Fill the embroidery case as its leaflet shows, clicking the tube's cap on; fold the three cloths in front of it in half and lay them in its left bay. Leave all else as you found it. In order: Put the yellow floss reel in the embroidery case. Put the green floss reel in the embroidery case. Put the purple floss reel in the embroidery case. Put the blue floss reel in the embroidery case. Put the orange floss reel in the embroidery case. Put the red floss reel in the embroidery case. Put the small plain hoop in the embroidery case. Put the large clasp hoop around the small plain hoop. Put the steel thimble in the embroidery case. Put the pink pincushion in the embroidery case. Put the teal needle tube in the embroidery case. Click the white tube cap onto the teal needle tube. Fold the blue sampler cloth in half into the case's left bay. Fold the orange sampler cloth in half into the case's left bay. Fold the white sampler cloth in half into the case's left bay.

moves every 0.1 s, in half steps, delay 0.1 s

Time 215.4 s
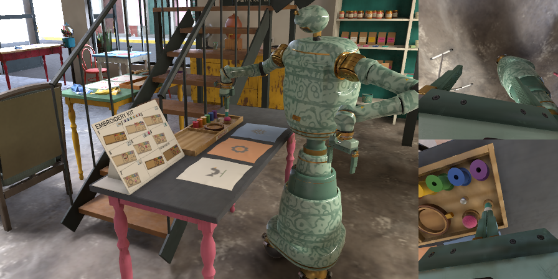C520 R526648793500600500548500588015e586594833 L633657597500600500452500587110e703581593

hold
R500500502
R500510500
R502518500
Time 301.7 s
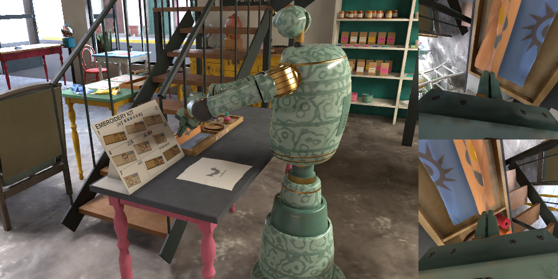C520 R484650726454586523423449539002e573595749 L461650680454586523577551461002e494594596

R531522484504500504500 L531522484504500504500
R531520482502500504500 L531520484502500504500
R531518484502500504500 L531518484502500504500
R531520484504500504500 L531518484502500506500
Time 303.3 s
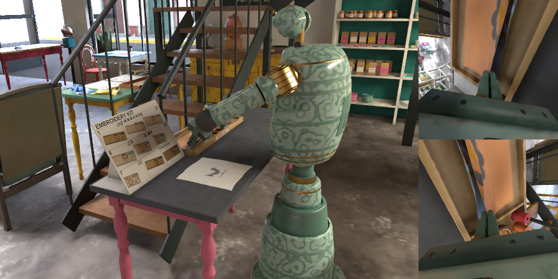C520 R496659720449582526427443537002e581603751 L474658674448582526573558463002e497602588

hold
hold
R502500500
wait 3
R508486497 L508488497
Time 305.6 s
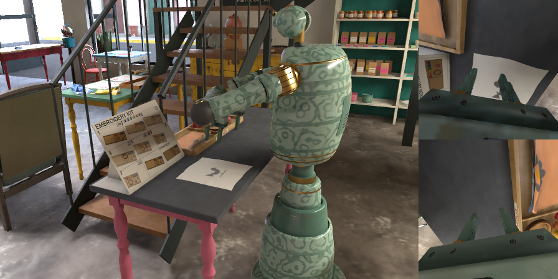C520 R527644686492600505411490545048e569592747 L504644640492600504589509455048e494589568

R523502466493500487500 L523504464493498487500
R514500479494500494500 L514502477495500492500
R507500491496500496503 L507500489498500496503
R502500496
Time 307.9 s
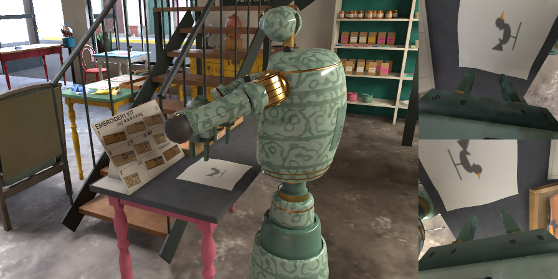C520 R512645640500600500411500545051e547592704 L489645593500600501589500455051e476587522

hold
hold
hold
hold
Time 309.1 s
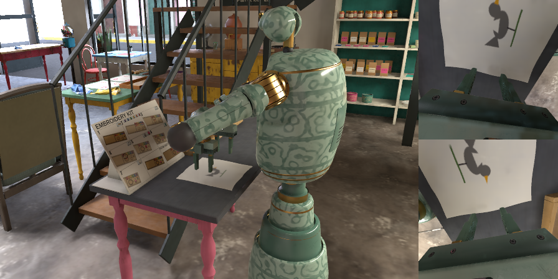C520 R516656636500600500410500543051e549600701 L493656589500600500590500456051e479594518

R506540498 L506540496
R502528500 L502528498
R500516500 L502516500
R500508500 L500508500
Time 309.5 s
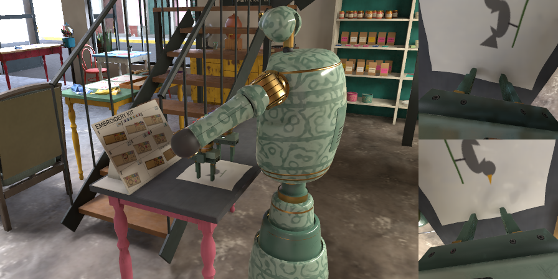C520 R517664635500600500410500543051e552605699 L495664588500600500590500457051e482598518

hold
hold
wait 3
R500502500 L502502500
R500504500 L502504500
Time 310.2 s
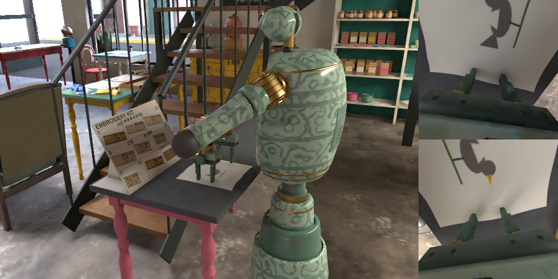C520 R517665635500600500410500543051e552606699 L495665588500600500590500457051e482599518

R502506498 L500506500
R502506498 L500506500
R500506500 L500506500
R500506500 L502504500
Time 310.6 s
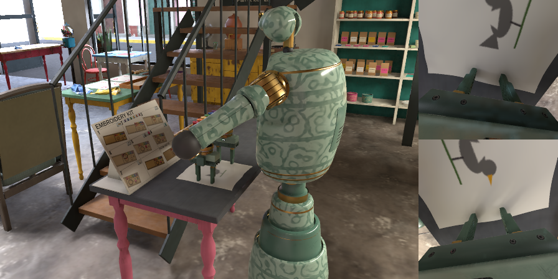C520 R517667635500600500410500543051e553607699 L495667588500600500590500457051e482599518

R500506500500500500497 L502506500500500500497
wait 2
L500506500500500500500
L500504500
hold
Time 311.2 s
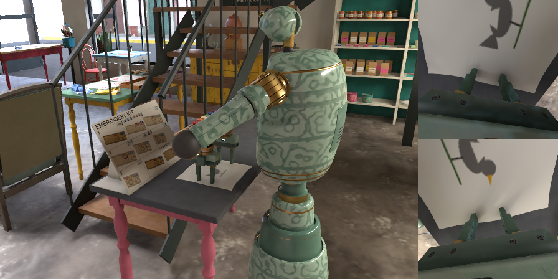C520 R517667635500600500410500543049e553607698 L495667588500600500590500457049e482600518

hold
R502504500500500500496 L500504500500500500496
hold
L500506500
R500506500
R500506500500500500495 L500504500500500500494
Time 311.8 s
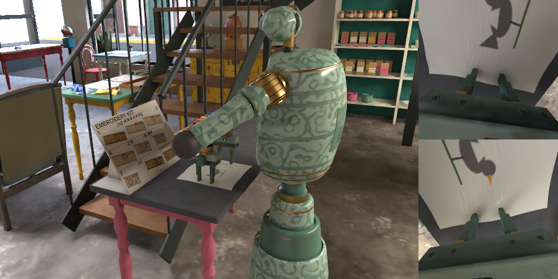C520 R517667635500600500410500543046e553607699 L495667588500600500590500457046e482600518

hold
hold
L500506500
R500504500500500500493 L500506500500500500494
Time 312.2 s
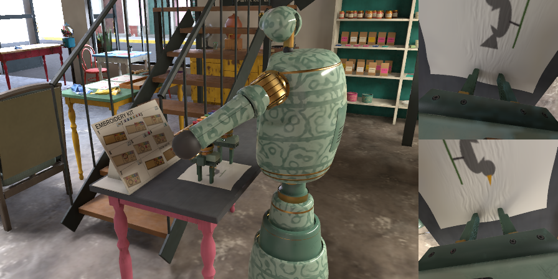C520 R517667635500600500410500543042e553607698 L495667588500600500590500457041e482600518

hold
hold
R500506502
R500506502500500500495 L498504500500500500494
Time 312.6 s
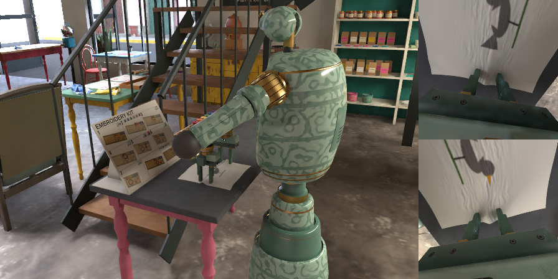C520 R517667635500600500410500543036e552607698 L495667588500600500590500457036e482600518

hold
hold
R500500500 L500500500
hold
hold
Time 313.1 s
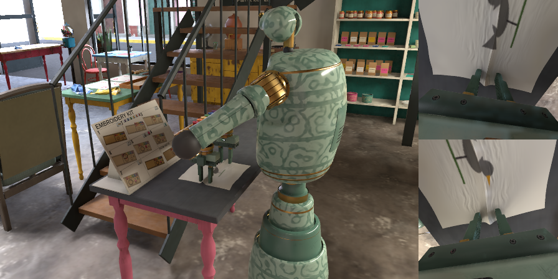C520 R517667635500600500410500543031e552607699 L495667588500600500590500457030e482600518

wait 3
L500502500
R500504500
L500504500
hold
hold
R500506500
L500506500
R500504500
L500504500
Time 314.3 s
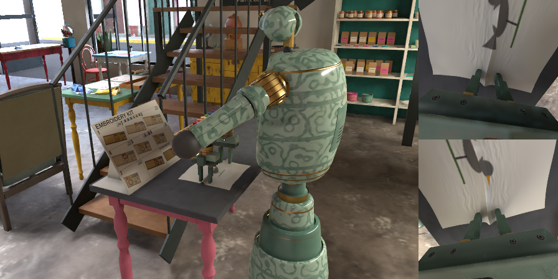C520 R517667635500600500410500543031e552607698 L495667588500600500590500457030e482600518

hold
hold
R500506500
hold
R500504500
hold
hold
L500506500
hold
R500506500 L500504500
hold
hold
R500504500
hold
hold
hold
hold
L500506500
R500506500
L500504500
hold
R500504500
hold
hold
hold
hold
R500506500 L500506500
hold
L500504500
R500504500
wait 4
R500506500 L500506500
hold
L500504500
R500504500
hold
hold
hold
R500506500
L500506500
hold
R500504500500500500494 L500504500500500500495
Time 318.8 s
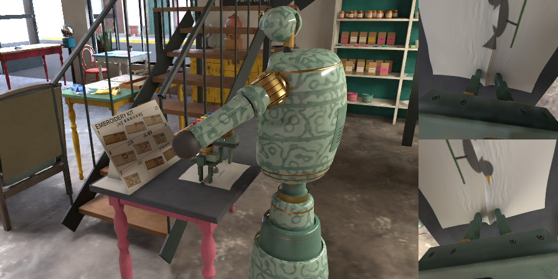C520 R517667635500600500410500543031e552607698 L495667588500600500590500457031e482600518

hold
L500504500500500500494
hold
R500506500500500500494 L500506500500500500495
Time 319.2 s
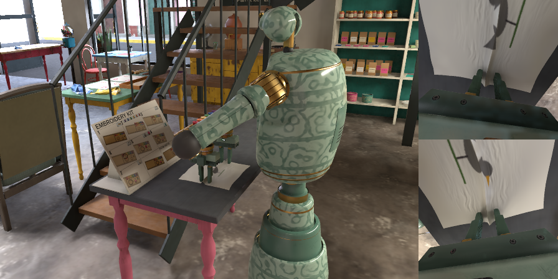C520 R517667635500600500410500543026e552607698 L495667588500600500590500457026e482600518

hold
R500504500500500500494 L500504500500500500493
hold
R500506500500500500492 L500504500500500500484
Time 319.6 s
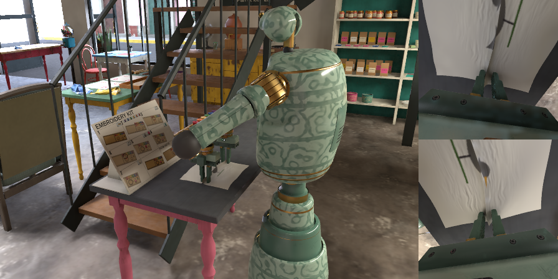C520 R517667635500600500410500543016e552607698 L495667588500600500590500457016e482600518

R500506500500500500492
R500504500
hold
R500504500500500500495 L500506498
hold
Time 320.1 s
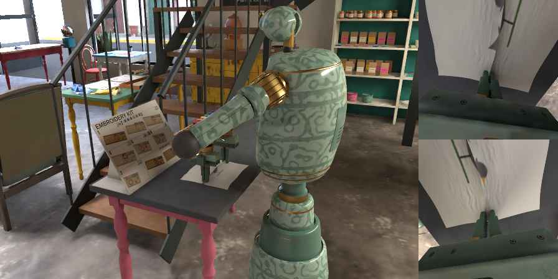C520 R517667635500600500410500543007e552607698 L495667588499600500590500457002e482600518

R500506500
L500504498
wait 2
R500494500 L500492500
R500480500 L500480500
R500464500 L500464500
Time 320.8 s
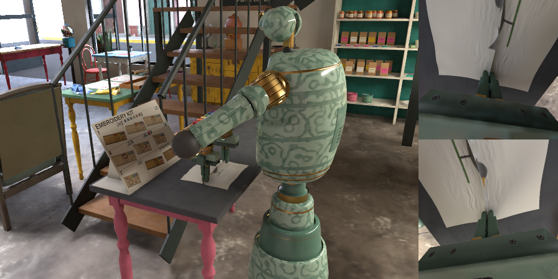C520 R517666635500600500410500543002e552606699 L495666588500600500590500457002e482599518

R502454500 L502452500
R500448500 L502448500
R500448500 L500448500500500498500
R500448500 L500450500
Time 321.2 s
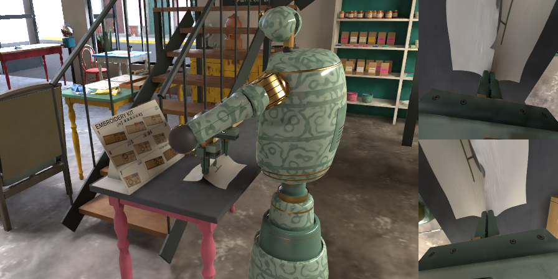C520 R517656635500600500410500543002e549601700 L495656588500600500590500457002e480595518

R500448498 L500450500
R500448498 L500448500
R500450500 L500448502
R502450506e493468509 L501450508
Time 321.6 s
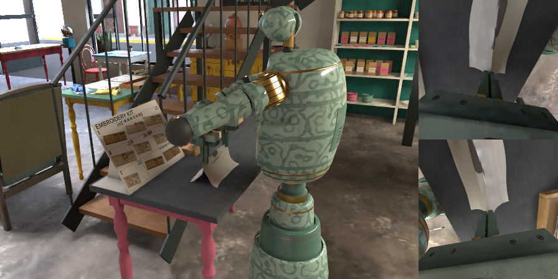C520 R517645635500600500410500543002e546592702 L495645588500600500590500457002e477588518

R501452514 L501454516
R502460526 L502460526
R501466536500502502500 L501466536500502502500
R505472543 L500472544502502502500
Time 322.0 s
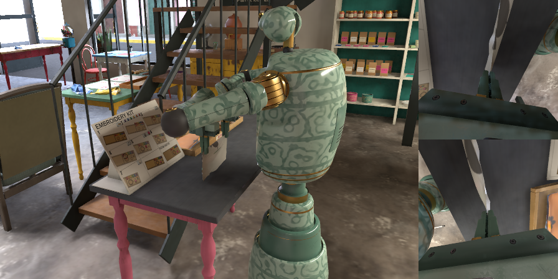C520 R517636639500600500410500543002e545585705 L495636592500600500590500457002e474582522

R504476544 L500476546
R504478544502500502500 L502478546502500502500
R502478544 L502478546
R502478546 L502478546502502502500
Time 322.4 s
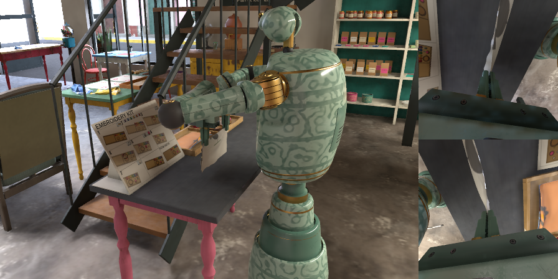C520 R518631648498600501410498544002e551581712 L495631602499600501590501456002e471579533

R502478544502502500500 L500478544
R503482536502502502500 L501482536
R502488524 L502488526502500502500
R503494514 L501492516
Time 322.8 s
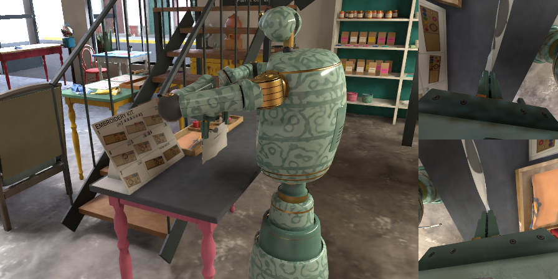C520 R518627657497600501411496545002e557577717 L495627611498600501589502455002e469576542

R501496508 L499496508
L500498502
hold
hold
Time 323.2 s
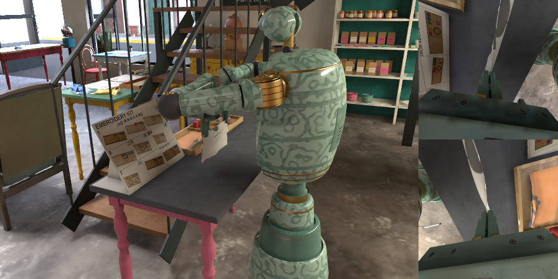C520 R518627658497600501411497545002e559576719 L495626612497600502589503455002e469575544

hold
hold
hold
hold
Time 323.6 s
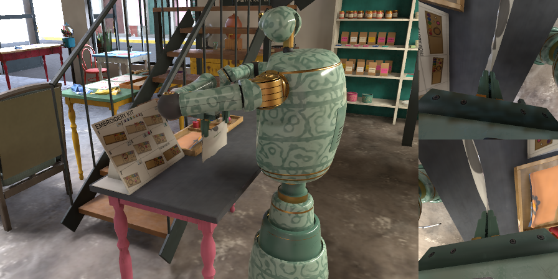C520 R518627658497600502411497545002e559576719 L495626612497600502589503455002e469575544

hold
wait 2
B500495500
B500486500
B500474500
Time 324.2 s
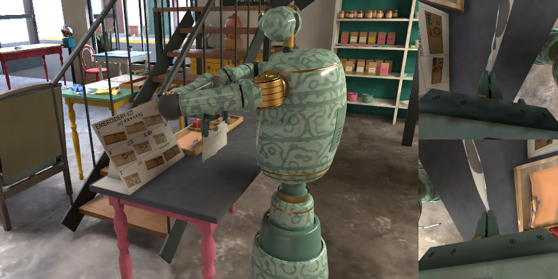C520 R518626658497600502411497545002e559576719 L495626612497600502589503455002e469575545

B500463500
B500454500
B500449500
B500447500
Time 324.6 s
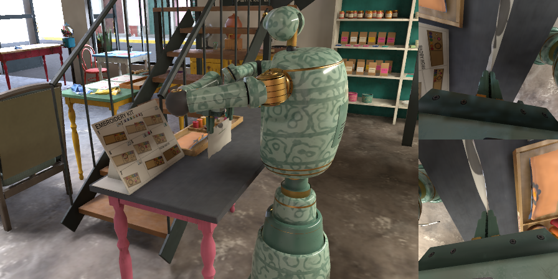C520 R525627671497600502411497545002e566576732 L501626625497600502589503455002e476575558

B500448500
B500453500
R500498498 B500460500
R498498496 B500470500
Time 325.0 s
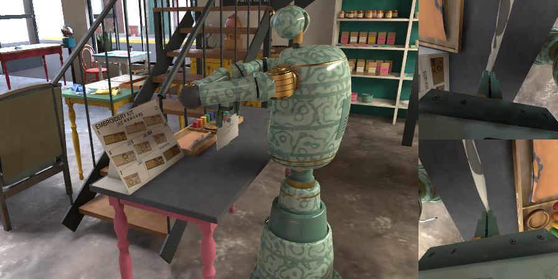C520 R534627691497600501411497545002e575576751 L511626645497600501589503455002e485575577

B500481500
hold
hold
hold
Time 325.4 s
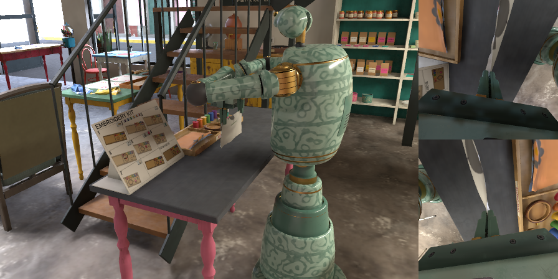C520 R538627699497600501411497545002e579576759 L515626653497600501589503455002e489575585

hold
hold
hold
hold
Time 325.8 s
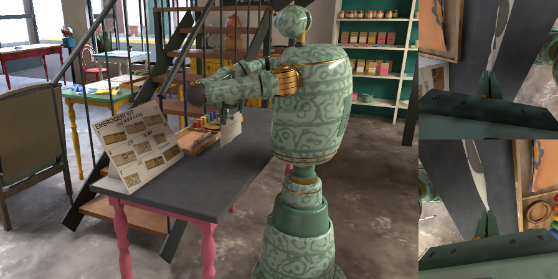C520 R538626698497600501411497545002e579576759 L515626652497600502589503455002e489575584

R485498507502500502500 L485500507502500502500
R469498516504500504500 L469498516502500504500
R452500526503500508500 L452498524503500508500
R439500531505500510500 L439498531505500510500
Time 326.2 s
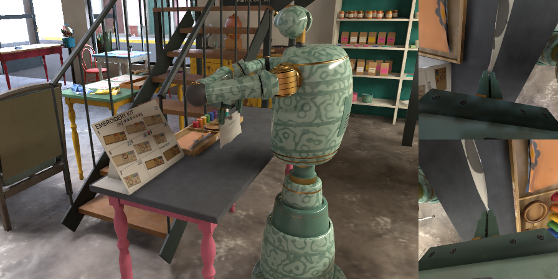C520 R535626700496600503411495545002e579576758 L512626654496600502589504455002e489575585

R435498535505500510500 L435500535507500513500
R435498535505500510500 L433500535507500513500
R435498535505500512500 L433498533505500512500
R433498535507500513500e489518487 L433498533505500510500e503516516
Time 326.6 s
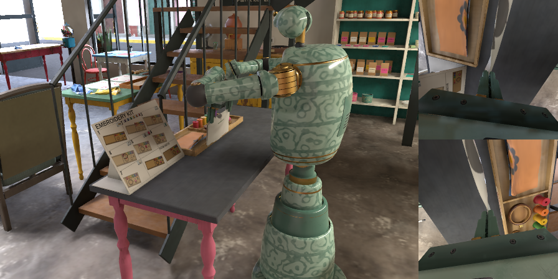C520 R522626707489599506411488544002e577578757 L499626661489599506589513456002e489577587

R435500533507500513500 L435498535507500511500
R435500533507500511500 L435500533507500513500
R433500535505500512500 L435502533505500512500
R433502535505500512500 L433502535505500512500
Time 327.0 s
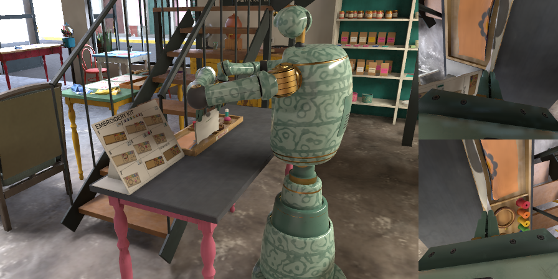C520 R508626714481598510413479544002e574581754 L485626668481598510587521456002e490579591

R435504535507500513500 L433504535507500513500
R435506533507500513500 L433506533507500513500
R433508533507500513500 L433508533507500513500
R433510533507500513500 L433510533507500515500
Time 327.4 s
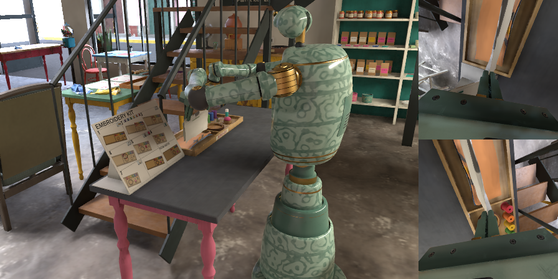C520 R494627721474596513415471543002e570583750 L471627675474596513586529457002e491582596

R435510533507500513500 L435510535507500515500
R437510533507500515500 L437510533507500513500
R448506526505500512500 L448506526505500510500
R462504519503500508500 L460504519505500508500
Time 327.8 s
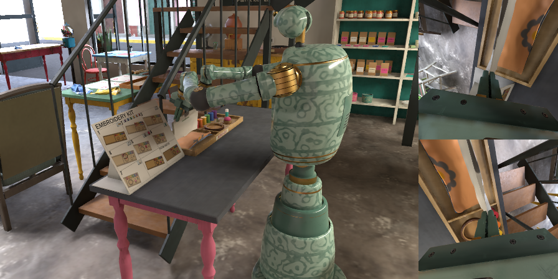C520 R480630728466593517417462541002e566586745 L457630682466593517583538459002e493584602

R479502510 L477502510504500506500
R490500505502500504500 L490500505
hold
hold
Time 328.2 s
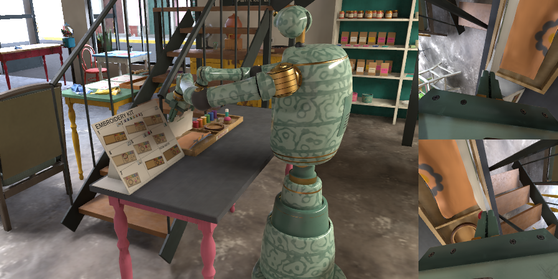C520 R474630731463591519419458541002e564586743 L451631685463591519581542459002e494585605

hold
R500500500
hold
hold
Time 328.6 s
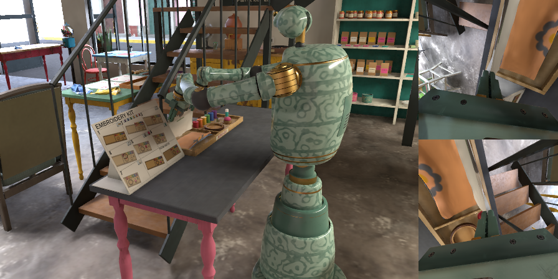C520 R474631731462591519419458541002e564586743 L451630685462591519581542459002e494585606

hold
hold
hold
hold
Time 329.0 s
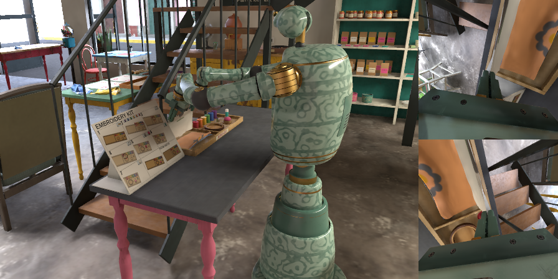C520 R474631731462591519419458541002e564586743 L451630685462591519581542459002e494585606

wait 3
R506506498502500502500 L504508498502500502500
R510516497 L508516497
R515526493502500504500 L515526493502500504500
R519530493504500504500 L519530489502500506500
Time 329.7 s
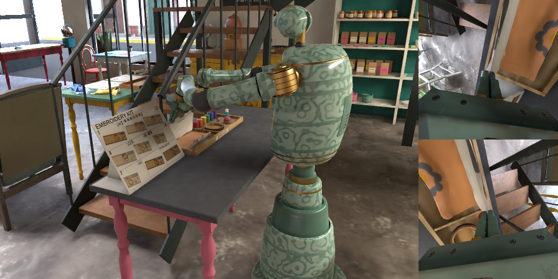C520 R475633730461590520420457540002e565587743 L452633685461590520581543460002e494586605

R523532490504500504500 L523534488504500506500
R525530488502500504500 L523530488
R527530486502500504500 L525530486502500504500
R527528486504500504500 L525528486502500504500
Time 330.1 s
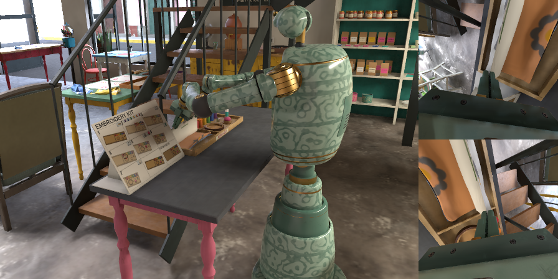C520 R480640728458588521421453540002e569592745 L456640682458588521579547461002e494591600

R527530488502500504500 L527530486502500504500
R525528486502500504500 L527528486502500504500
R527528486502500504500 L527528486502500504500
R529526486504500504500 L527526486502500504500
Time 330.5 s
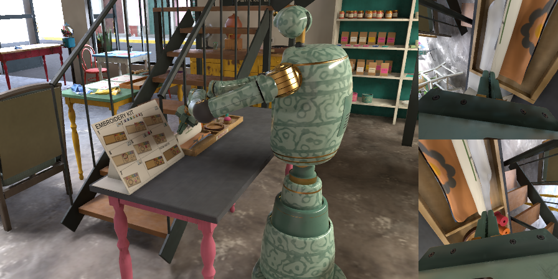C520 R485646725455587523423450539002e574596747 L462646680455586523577550461002e495595596

R531524484504500504500 L529524484504500506500
R531522484504500506500 L531522484504500506500
R531520484504500506500 L531520482504500506500
R531520484504500506500 L531520484504500506500
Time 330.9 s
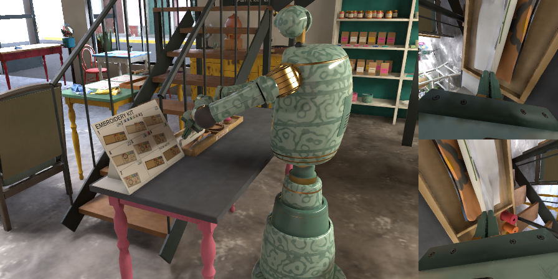C520 R491651722452584524425446538002e578600749 L468651677452584525575554462002e497599591

R531518484504500506500 L531520484503500508500
R531518484504500506500 L531518482503500508500
R525514486504500506500 L525514486504500506500
R519512489504500504500 L519510489502500504500
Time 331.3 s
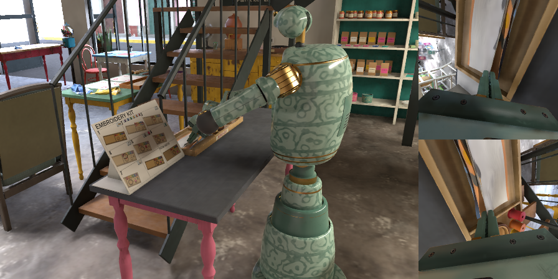C520 R498655719448581526427442536002e583604750 L475655673447581527572559464002e499603587

R512506495502500502500 L510506495
L506504496
R502500500
hold
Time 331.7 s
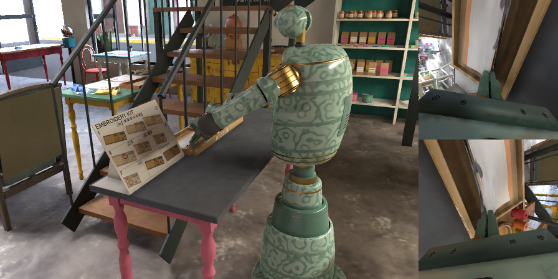C520 R500656718447580527428440536002e585606750 L477657672447580527571560464002e500605586

hold
R500500500500500502520 L500498500500500500520
hold
hold
hold
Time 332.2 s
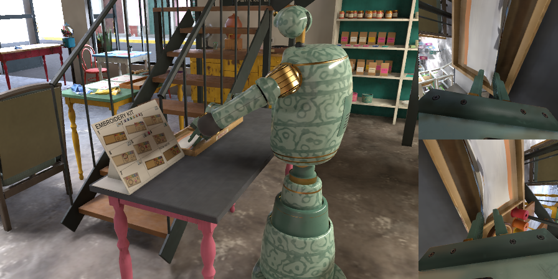C520 R500657718446580527429440536022e585606750 L477657672447580527572560464022e500605586

hold
hold
R508488495 L508490495
R517478489 L517480491
R527466486 L527468486500500502500
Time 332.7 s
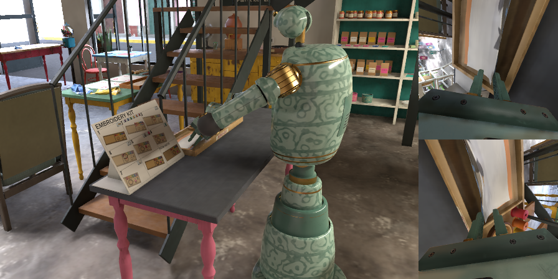C520 R501655717446580527429440536022e586606750 L478655672447580527572560464022e499605585

R533462485500500498510 L533462485500500500510
R538462481497500492500 L538462481496500494500
R540464477493500483514 L540464479491500485511
R542464477490500479500 L544466479490500479500
